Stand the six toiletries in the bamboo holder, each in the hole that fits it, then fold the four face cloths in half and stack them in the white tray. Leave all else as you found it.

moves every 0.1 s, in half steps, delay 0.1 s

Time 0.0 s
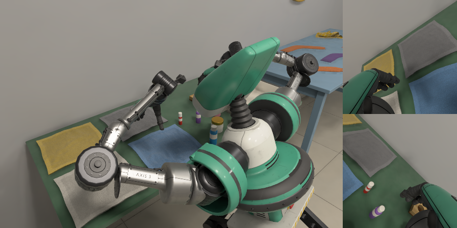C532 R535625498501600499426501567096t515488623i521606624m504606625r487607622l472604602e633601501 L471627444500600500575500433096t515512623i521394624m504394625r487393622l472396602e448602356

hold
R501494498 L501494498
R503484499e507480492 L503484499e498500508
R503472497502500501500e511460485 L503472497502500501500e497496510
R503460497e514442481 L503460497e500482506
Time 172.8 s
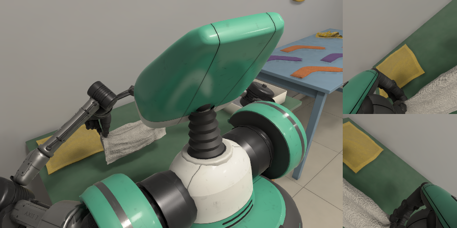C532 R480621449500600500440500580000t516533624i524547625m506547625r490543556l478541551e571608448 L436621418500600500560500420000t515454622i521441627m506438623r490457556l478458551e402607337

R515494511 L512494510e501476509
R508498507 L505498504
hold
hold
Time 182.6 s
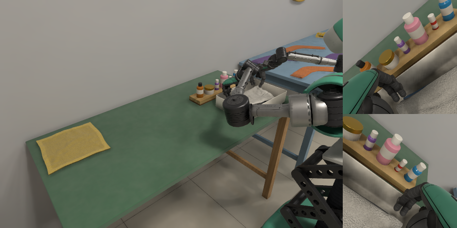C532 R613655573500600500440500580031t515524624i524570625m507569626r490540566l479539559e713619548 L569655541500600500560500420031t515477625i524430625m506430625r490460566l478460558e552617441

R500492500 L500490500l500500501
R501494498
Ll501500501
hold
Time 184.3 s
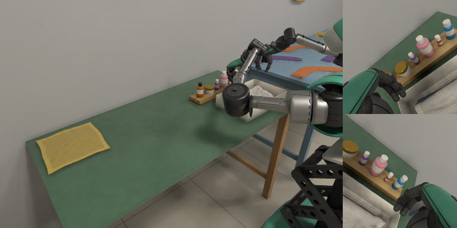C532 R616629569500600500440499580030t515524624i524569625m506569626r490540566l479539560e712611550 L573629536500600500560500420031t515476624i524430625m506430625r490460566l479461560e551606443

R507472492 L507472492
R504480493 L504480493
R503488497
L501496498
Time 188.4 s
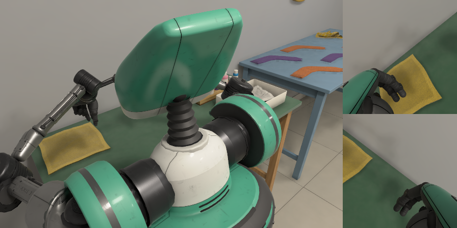C532 R460622474500600500440500580030t515524624i524569625m506569626r490540566l479539560e555608460 L416622442500600500560500420031t515476624i524430625m506430625r490460566l479461560e394603352

B503514500
R504500501 B501508500
hold
hold
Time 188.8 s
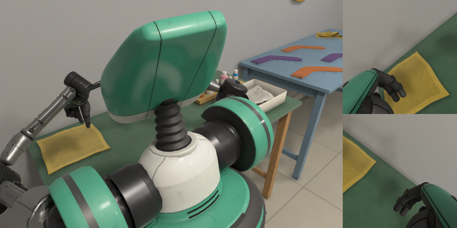C532 R455622472500600500440500580030t515524624i524569625m506569626r490540566l479539560e549608456 L411622439500600500560500420031t515476624i524430625m506430625r490460566l479461560e388603348

hold
hold
hold
hold
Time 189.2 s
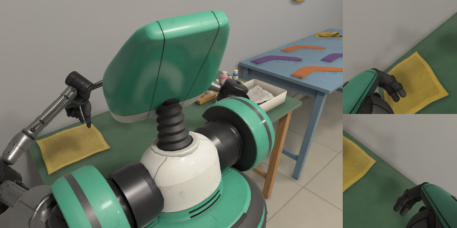C532 R455622472500600500440500580030t515524624i524569625m506569626r490540566l479539560e549608456 L412622439500600500560500420031t515476624i524430625m506430625r490460566l479461560e389603348

hold
hold
R489504501t500496500i500505500m500505500 L489504501t500505500i500495500m500495500
R478510504t500490500i500510500m500510500 L476510503t500510500i500490500m500490500
R463518505t500488500i500512500m500512500 L463518505t500512500i500488500m500488500
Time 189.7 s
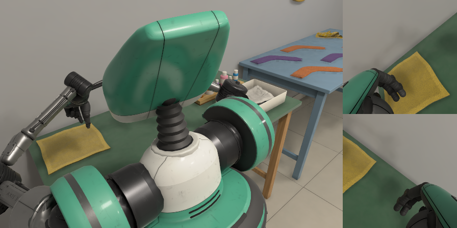C532 R454623472500600500440500580034t515522624i524572625m507572626r490540566l479539560e549608456 L411623439500600500561500420035t515478624i524428625m506428625r490460566l479461560e388604348

R452522506 L453522509
R439528506500502500500 L438528510500502500500
R430532510 L429532513m500499500
R423534512 L422534514
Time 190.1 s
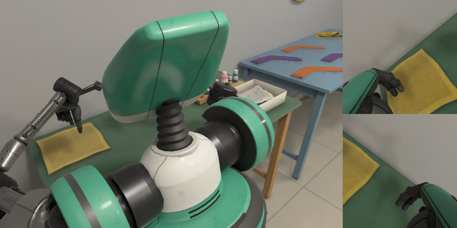C532 R443628473500600499440501580055t515512624i524582625m507582626r490540566l479539560e540610456 L399628441500600500560500420055t515488624i524418625m506418625r490460566l479461560e387606345

R423536512 L422534514
R426536510502502501500 L422536514502502501500
R426534510 L422534514
R426534510 L423534512
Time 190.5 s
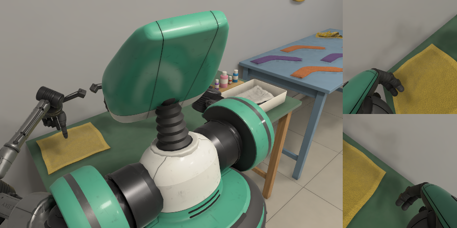C532 R429635475501600499441501581055t515512624i524582625m507582626r490540566l479539560e525612455 L385635444500600500559500419056t515489624i524418625m506418625r490460566l479461560e386609342

R426536510 L425534512500502500500e501502503
R426538510501502503500 L424536514e502500507
R427538511 L428536515
R440542513 L439542515
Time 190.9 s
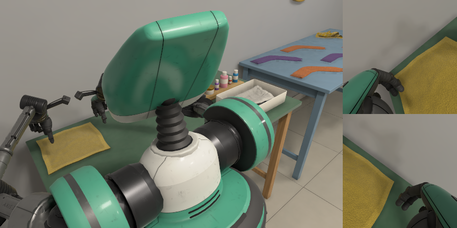C532 R411644478500600500442501581055t515512624i524582625m507582626r490540566l479539560e511612450 L366643447500600500558499419056t515489624i524418625m506418625r490460566l479461560e387610343

R452542512 L452542512
R467540511e467500479 L467540511
R477536507e476500484 L480536511
R486528506 L487528508
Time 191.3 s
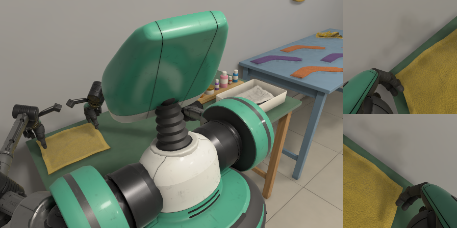C532 R401653480500600500442500581055t515512624i524582625m507582626r490540566l479539560e500613444 L357652449501600500558499419056t515489624i524418625m506418625r490460566l479461560e389612346

R490522505 L492522506
L495510503
R498502499
L501498498
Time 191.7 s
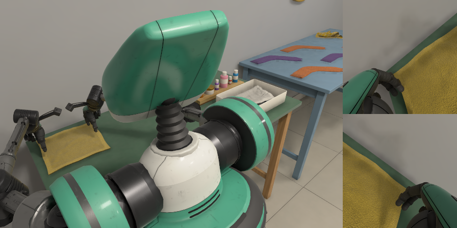C532 R399656481500600500442500581055t515512624i524582625m507582626r490540566l479539560e498613442 L355656450500600500558500419056t515489624i524418625m506418625r490460566l479461560e390613348

hold
hold
hold
R502504501 L502504501
R504508501 L502508501
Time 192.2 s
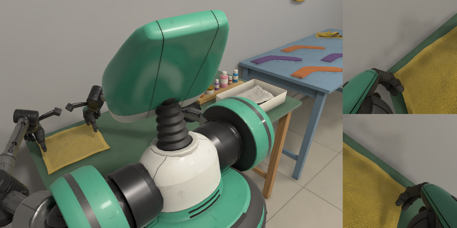C532 R399656481500600500442500581055t515512624i524582625m507582626r490540566l479539560e498614442 L355656450500600500558500419056t515489624i524418625m506418625r490460566l479461560e390613348

R504516499 L504516501500502500500
R504520499500502500500 L506520502
R504522499 L506522502
R506520500 L504520501
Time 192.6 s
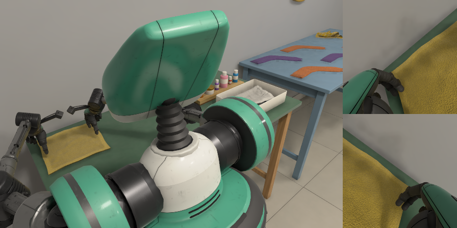C532 R400660481500600500442500582055t515512624i524582625m507582626r490540566l479539560e498615442 L356660451500600500558500418056t515489624i524418625m506418625r490460566l479461560e390615348

R506522500 L504522499
R504522501 L506522500
R502520501499500497500 L504520501
R502516501 L502516501
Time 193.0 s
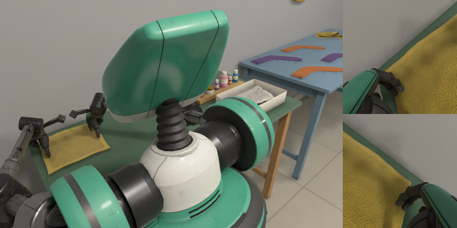C532 R401665481500600500442500582055t515512624i524582625m507582626r490540566l479539560e499618442 L357665451500600500557500418056t515489624i524418625m506418625r490460566l479461560e391617348

R501514498500500500500 L500514500
R501512498 L500512500
R500508500 L500508500
R500504500 L500506500
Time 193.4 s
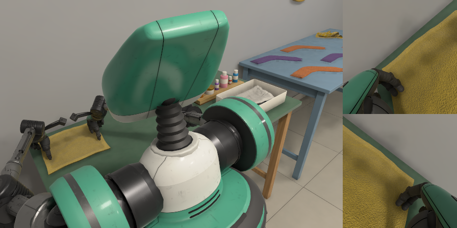C532 R401668481500600500442500582055t515512624i524582625m507582626r490540566l479539560e499619442 L357667451500600500558500418056t515489624i524418625m506418625r490460566l479461560e392618348

hold
Rm500501500
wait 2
R500504500t500506500i500495500m500495500 Lt500494500i500505500m500505500
R499506502t500505500
Rt500505500
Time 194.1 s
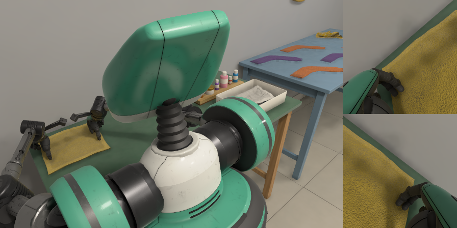C532 R401668481500600500442500582055t515512624i524582625m507582625r490540566l479539560e499619441 L357668451500600500558500418055t515489624i524418625m506418625r490460566l479461560e392618348

Rt500505500i500495500m500495500 Li500505500m500505500
Ri500495500m500495500 Lt501495500i500505500m500505500
Ri500495500 Li500505500
Rt500505500i500495500m500499500 Li500505500m500505500
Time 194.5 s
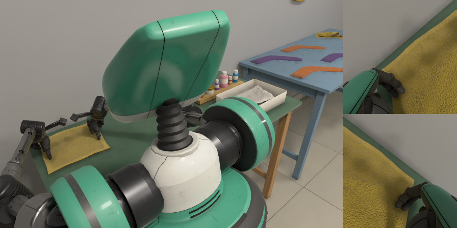C532 R401668481500600500442500582048t515515624i524576626m507580626r490540566l479539560e499619441 L357668451500600500558500418048t515486624i524423626m506422625r490460566l479461560e392618348

Ri500494500 Lt500495500i500505500m500505500
Rt500505500i500494500 Li500506500m500505500
Rt500505500i500494500 Lt500495500i500506500m500505500
Rt500505500i500493500 Lt500494500i500506500m500506500
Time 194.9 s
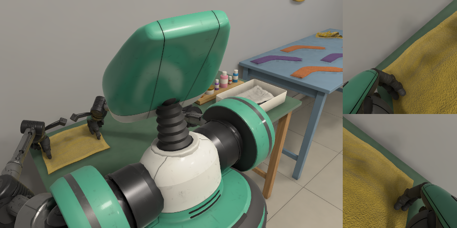C532 R401668481500600500442500582044t515517625i524573626m507580626r490540566l479539560e499619441 L357668451500600500557500418042t515484625i524428626m506426626r490460566l479461560e392618348

Rt500506500i500492500 L501506498i500507500
Ri500497499 Lt500494499i500508499m500506499
Rt500506500 Lt501493499i500508499m500506499
Rt500507500 Li500508499m500506499
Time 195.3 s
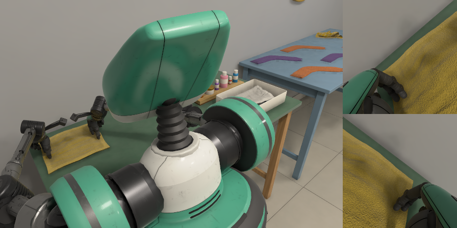C532 R401668481500600500442500582040t515520625i524571626m507580626r490540566l479539560e499619441 L357668451500600500557500418033t515481625i524434626m507431625r490460566l479461560e392618348

Rt500507499 Lt500494500i499507500m500505500
Rt500508499 Li499507500m500505500
Rt501515496i499493498m499493498r500500499l500500499 Lt500495500i499508499m500505500
Rt502527492i498487497m499486497r500500497l500500497 Lt500493500i500509499m500505500
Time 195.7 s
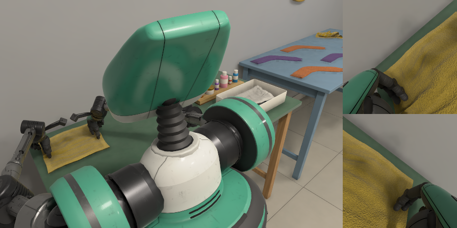C532 R401668481500600500442500582036t515524625i524570626m507581626r490540566l479539560e499619441 L357668451500600501558501418024t515477625i524438627m507436625r490460566l479461560e392618348

Rt504534486i498482495m499481495l501500497 Lt500493500i500504499m500505500
Ri498485496m500485496r500500497 Lt500492500m500506500
Rt502517492i498487496m500489497r500500497l501501498 L501506498t500496499m500506499
Ri498486496l501501498 Lm499507499
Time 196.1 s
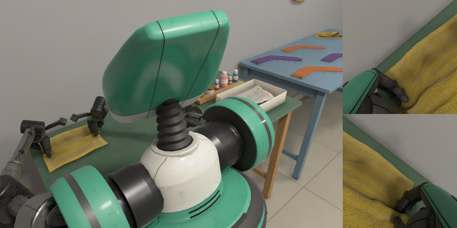C532 R401669481500600500442500582003t517545619i523561624m506565622r490540563l479539557e499619441 L357667451500600500558500418018t515474626i524442626m507440626r490460566l479461560e392618348

Rt502518492i498485495m500492498r500500497l500500498 Lm499507499
Rt502519491i498484494m500492497r500500497l500500498 Lm499504499
Rt502520490i498483494m500491497l500500498 Lt501484496i498508497m499507496r500500499l500500499
Ri498482494r500501497l500501498 Lt503471490i497514494m499513492r500500497l500500497
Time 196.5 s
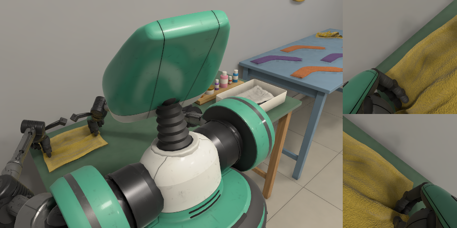C532 R401668481500600500442500582002t517546620i523561625m506564623r490540559l479540554e499619441 L357667451500600501557501418015t515473625i524443626m506443626r490460566l479461560e392618348

Rt502520490m499490497l500501498 Lt504464484i496517492m499517490
Lt504470486r500500497
Rt502522489i497481493m499490496r500501499l500501499 Lr500500497l501499498
Rl500501499 Li499516493r500500497l501499498
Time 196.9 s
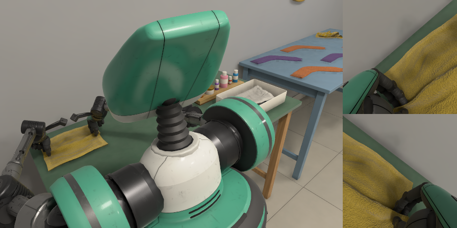C532 R401668481500600500442500582002t517545620i524561625m506563623r490541557l478541552e499619441 L357668451500600500557500418002t514464623i521446624m504448623r490460563l479461557e392618348

Rt502523489i496481493m500489496r500501499 Lr500500497l501499498
Rm500489495r499501499 Lt504471486i498517493m501514493r500500497l500500498
Rt502524488i495481493r499502499 Lt504470486l500500498
Ri496479492m499489495 Li492513495m501514493r500499497l500500498
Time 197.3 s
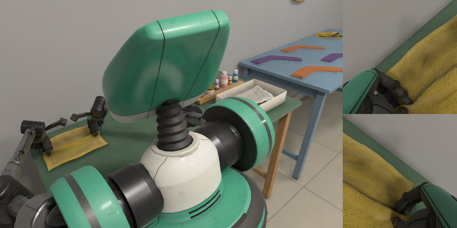C532 R401668481500600500442500582001t518545621i524561626m506562624r490542556l478542551e499619441 L357668451500600500558500418000t515463623i528450624m504448623r490460560l479460554e392618348

Rt502524487 Lt504469486m501514493l500499498
Li493514494
Rt502525487m500488495 Lt505469485i496517492m500515492r499499499
Lt504468485i496518492m498516492l500499499
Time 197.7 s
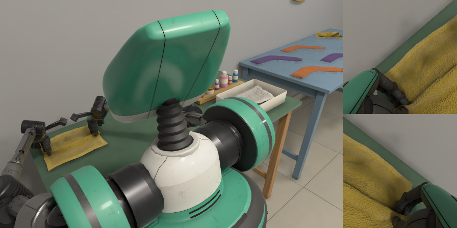C532 R401668481500600500442500582001t518545621i525560626m505562624r490543556l478542551e499619441 L357668451500600500557500418000t515463623i523448625m507449624r491459557l479459552e392618348

R500504500 L498504499r499498499
R500500500 L498502499
R500496500i495478491 L498498499t504466484m498516491
R498492499t501526486 L498494499i493517492m498517490
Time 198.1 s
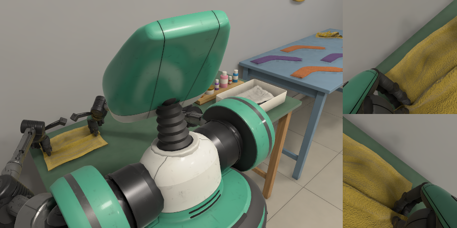C532 R401668481500600500443500582001t518545622i526560626m506562624r490543556l478542551e499619441 L357667451500600500558500418000t516464624i525450625m506449625r490458556l478458551e392618348

R498486499m499488494 L501488498
R500482500i491481492m499487494 L501482498
R502478501i490483493 L500476500i493518492
R503474499 L500472500
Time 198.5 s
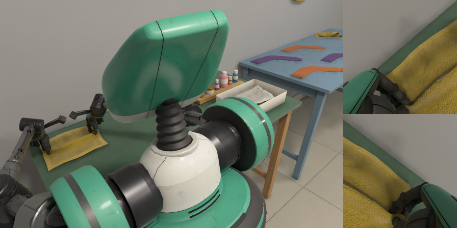C532 R401665481500600500442500582000t517545622i529557625m505561624r490543556l478542551e499618442 L357665451500600500558500418000t516463624i525450626m507449625r490457556l478458551e391617348

R502468501t503526486i492481492 L500468500t504465483
R502464501i494479492 L499464497m498518490
R502458501i495479491 L499460497
R502456501t505526486i497478491 L499456497t504464482i493518491
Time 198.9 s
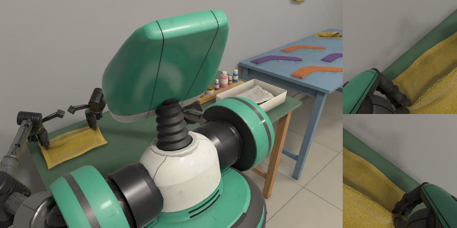C532 R401658481500600500442500582000t514546622i524559627m505560623r490543556l478542551e499616443 L357658451500600500558500418000t516464624i525451625m506450625r490457556l478458551e391615348

R502454501e500474506 L498452499e494476500
R501452503 L498452499e494474500
R502452501t503527485m500487494 L498452499
R500452500i490484493 L499454497i494519491
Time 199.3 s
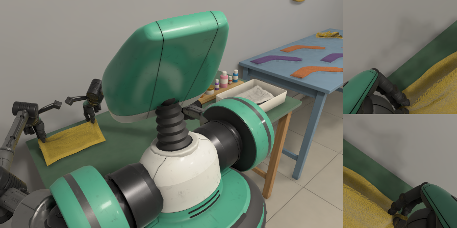C532 R401650481500600500442500582000t516545622i530555625m505561624r490543556l478542551e499611444 L357649451500600500558500418000t515464624i524450626m506450625r490457556l478458551e389611348

R500452500t503528485 L501452498
R502454501 L501452498
R502454501i492481492 L499454497
R502456501 L498456499
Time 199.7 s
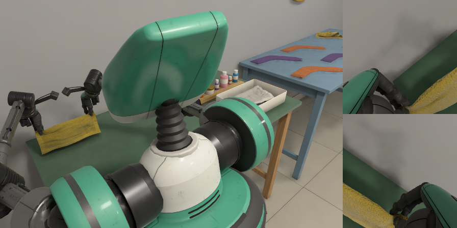C532 R401640481500600500442500582000t515546622i527557626m505561624r490543556l478542551e498607444 L357639451500600500557500418000t515464624i524451625m506450625r490457556l478458551e389607349

R502460501 L498460499
R502466501 L499468497
R502480501i495479491 L499478497499500502500
R502492501
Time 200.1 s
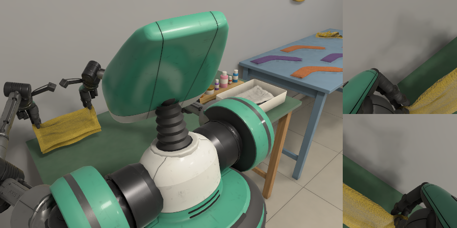C532 R401631481500600500442500582000t513546622i525558627m505561624r490543556l478542551e497603444 L357630451500600500557500418000t515464624i524451625m506450625r490457556l478458551e389603350

hold
hold
hold
R509498499 L504500495
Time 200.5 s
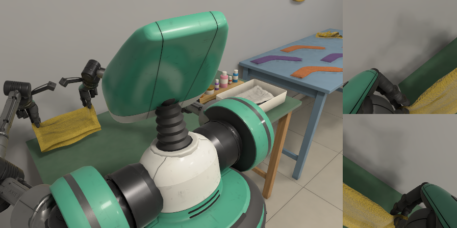C532 R401630481500600500442500582000t514546622i526557626m505561624r490543556l478542551e497603444 L357630451500600500557500418000t515464624i524451625m506450625r490457556l478458551e389603350

R516498497 L513498493
R525498493 L522496490
R532496491 L527496487
R540494487e542508521 L536496484
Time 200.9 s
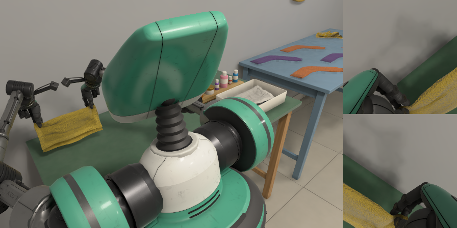C532 R404630479500600500442500582000t514546622i526557626m505561624r490543556l478542551e500604446 L360629450500600500557500418000t515464624i524451625m506450625r490457556l478458551e389603349

R548494486e549506524 L544496480
R558492482 L553492477
R563492478 L560492475
R566492477498498499500 L563492473498498499500e490500478
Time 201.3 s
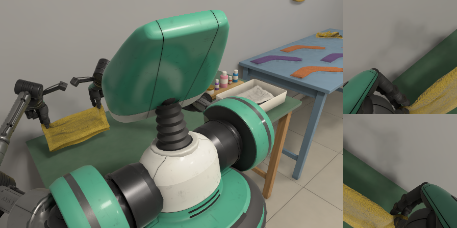C532 R415628476500600500442500582000t514546622i526557626m505561624r490543556l478542551e509605450 L371628446499600501557501418000t515464624i524451625m506450625r490457556l478458551e387604345

R565492478 L563492473
R567492479 L561492473
R568492477 L563492473
R568490477501500498500 L563492473
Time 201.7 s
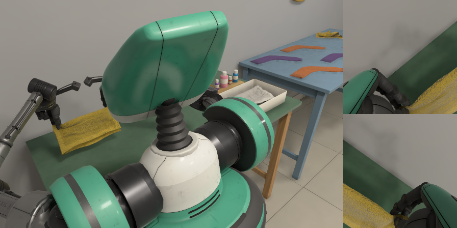C532 R428627471499600500442500581000t514546622i526557626m505561624r490543556l478542551e522608455 L384626441499600500558501419000t515464624i524451625m506450625r490457556l478458551e385605341

R567490479e558498508 L563490473
R565490478 L563492473498498499500
R565490478498498499500 L563492473
R568492477 L563492473
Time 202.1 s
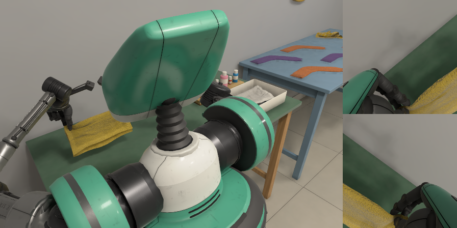C532 R442624466500600500441500581000t514546622i526557626m505561624r490543556l478542551e534609456 L398624436499600500559500419000t515464624i524451625m506450625r490457556l478458551e385605340

R567492479 L563492473
R567492479501500498500 L563492473e500492506
R565492478 L561492473501498498500
R561490479 L554492475
